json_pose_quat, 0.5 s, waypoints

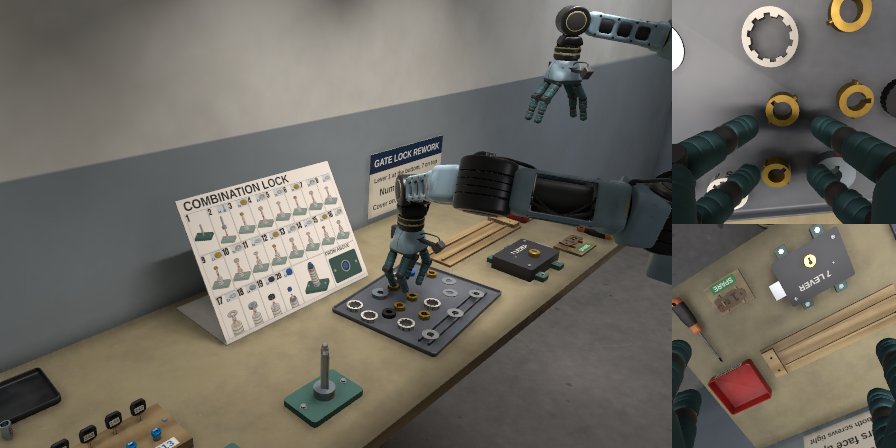R 471 -199 379, 0 0 -100, 44 90 0, 112, tips 19 -66 131, 19 66 131, -19 66 131, -19 -66 131. L 550 251 45, 0 0 -100, -1 100 0, 32, tips 19 24 131, 19 -24 131, -19 -24 131, -19 24 131. Base. Camera -143 1153 660, 66 -64 -39, -69 -72 2
{"right": {"position": [0.471, -0.199, 0.379], "rotation": [0.001, -0.228, -0.974, 0.001], "gripper": 0.112, "thumb": [0.019, -0.066, 0.131], "index": [0.019, 0.066, 0.131], "middle": [-0.019, 0.066, 0.131], "ring": [-0.019, -0.066, 0.131]}, "left": {"position": [0.550, 0.251, 0.045], "rotation": [0.001, -0.003, 1.000, -0.001], "gripper": 0.032, "thumb": [0.019, 0.024, 0.131], "index": [0.019, -0.024, 0.131], "middle": [-0.019, -0.024, 0.131], "ring": [-0.019, 0.024, 0.131]}, "base": [0.000, 0.000, 0.000]}

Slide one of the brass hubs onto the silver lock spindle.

{"right": {"rotation": [0.002, -0.227, -0.974, -0.002]}, "left": {"position": [0.550, 0.251, 0.017], "rotation": [0.001, 0.003, 1.000, -0.001], "gripper": 0.031, "index": [0.019, -0.023, 0.131], "ring": [-0.019, 0.022, 0.131]}}
